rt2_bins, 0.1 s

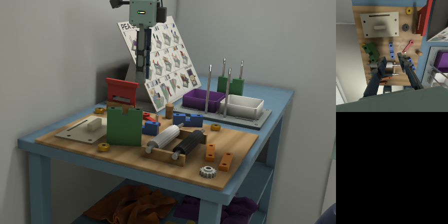R 573 77 1033, 0 0 -100, 27 -96 0, 40. Base. Camera 116 995 1262, 36 -88 -31, -91 -40 6

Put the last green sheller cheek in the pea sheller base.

0 127 146 125 127 128 135 180 128 128 128
